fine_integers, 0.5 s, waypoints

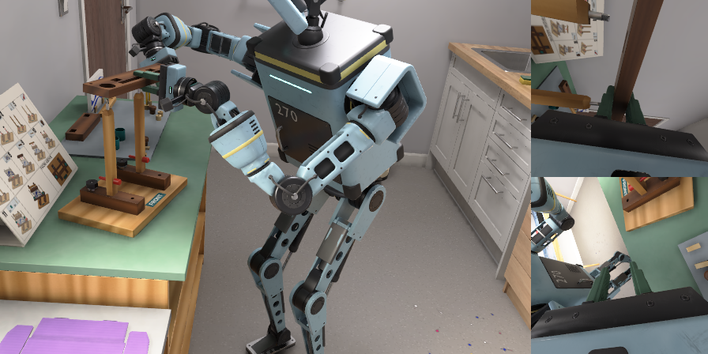R 330 -351 238, 0 68 -74, 50 -64 -59, 36. L 529 -167 351, 47 -88 2, -7 -1 100, 20. Base. Camera 1147 1027 765, -60 -66 -45, -77 64 8
33043,-35113,23760,-23291,-6295,-2437,3588,52933,-16704,35107,15342,3275,4371,1987,0,0,0

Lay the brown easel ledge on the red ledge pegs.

31519,-41646,20760,-26863,-7187,-1320,3588,55366,-16904,34307,15241,4320,4421,139,-25,-16,-1
